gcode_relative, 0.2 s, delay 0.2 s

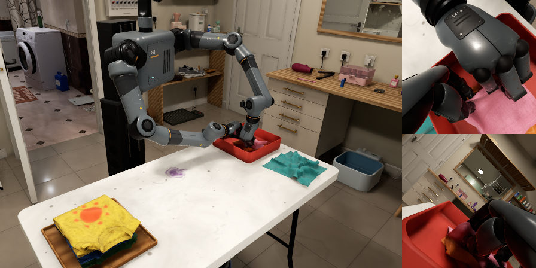R 476 178 54, 29 55 -78, 22 76 61, 0, tips 17 42 121, 25 59 124, 6 59 124, -14 43 56. L 553 147 53, 18 59 -79, 30 73 61, 0, tips 16 -42 122, 25 -58 125, 6 -57 124, -14 -43 56. Base. Camera 888 -1196 735, -37 82 -43, 90 43 4

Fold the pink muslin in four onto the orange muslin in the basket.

T1 G91 G1 X0.2 Y-1.0 Z-1.0 A0.0 B0.0 C0.0 S0.0
T2 G91 G1 X-0.7 Y-0.9 Z-1.6
